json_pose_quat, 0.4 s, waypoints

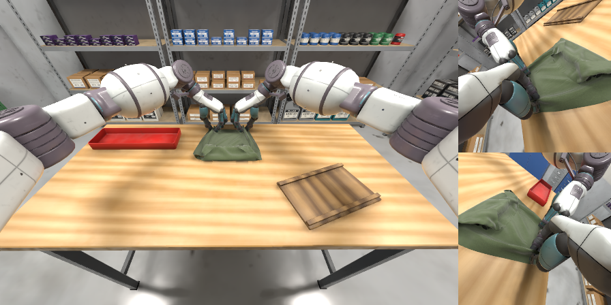R 884 -67 19, 1 2 -100, 0 100 2, 6, tips 22 47 151, 30 71 153, 6 75 153. L 884 71 19, 1 -1 -100, 0 100 -1, 7, tips 22 -46 151, 30 -70 153, 6 -75 153. Base. Head 0 42. Camera 261 0 429, 74 0 -67, 0 -100 0
{"right": {"position": [0.884, -0.067, 0.019], "rotation": [0.003, 0.000, 1.000, 0.008], "gripper": 0.006, "thumb": [0.022, 0.047, 0.151], "index": [0.030, 0.071, 0.153], "middle": [0.006, 0.075, 0.153]}, "left": {"position": [0.884, 0.071, 0.019], "rotation": [0.004, 0.000, 1.000, -0.003], "gripper": 0.007, "thumb": [0.022, -0.046, 0.151], "index": [0.030, -0.070, 0.153], "middle": [0.006, -0.075, 0.153]}, "base": [0.000, 0.000, 0.000], "head": [0.002, 0.736]}

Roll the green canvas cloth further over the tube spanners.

{"right": {"position": [0.884, -0.065, 0.014], "rotation": [0.001, 0.000, 1.000, 0.006], "gripper": 0.000, "thumb": [0.024, 0.062, 0.145], "index": [0.030, 0.059, 0.149], "middle": [0.006, 0.068, 0.152]}, "left": {"position": [0.885, 0.070, 0.014], "rotation": [0.004, 0.000, 1.000, -0.002], "gripper": 0.000, "thumb": [0.024, -0.061, 0.146], "index": [0.029, -0.060, 0.150], "middle": [0.006, -0.068, 0.152]}}
